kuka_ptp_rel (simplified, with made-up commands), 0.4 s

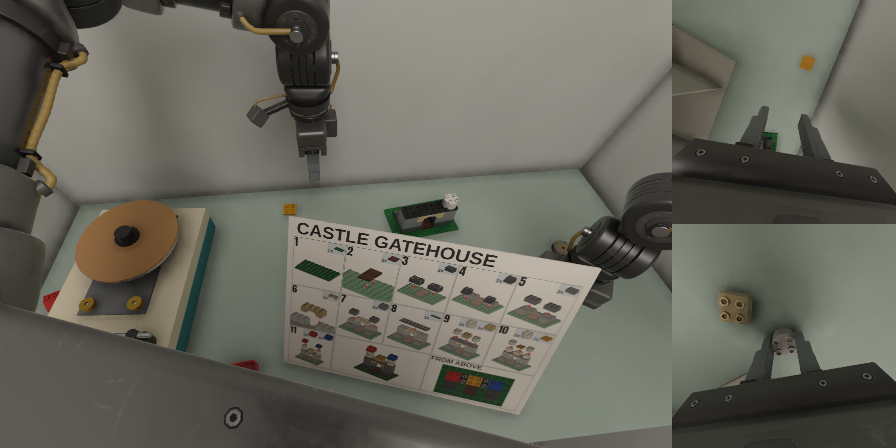R joints 92 47 -122 112 -61 -9 -9, 442 -337 22, 0 0 -100, -31 -95 0, 30. L joints 110 19 -114 97 -71 17 96, 539 160 194, 0 0 -100, 94 33 0, 42. Torso joints 742. Base. Camera 120 16 626, 56 13 -82, 23 -97 0

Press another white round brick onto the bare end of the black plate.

R: PTP_REL {A1 5.49, A2 -0.72, A3 2.88, A4 3.69, A5 -5.24, A6 4.48, A7 7.55}
R: GRIP(0.0)
L: PTP_REL {A1 -0.02, A2 0.03, A3 -0.03, A4 -0.08, A5 0.02, A6 0.02, A7 -0.10}
